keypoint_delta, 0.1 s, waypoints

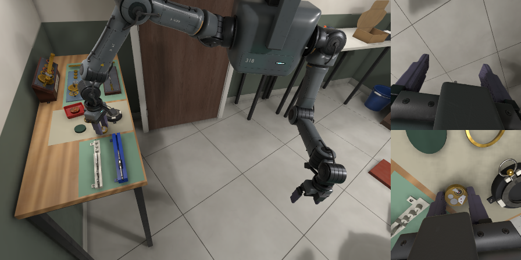R -368 698 667, 0 100 0, 19 0 98, 40. L 543 797 409, 0 100 0, -100 0 1, 94. Camera 1566, 6 71 70, 100 -9 0

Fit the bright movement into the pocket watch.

R499496500504500510500500490 L500500500500499498500499502
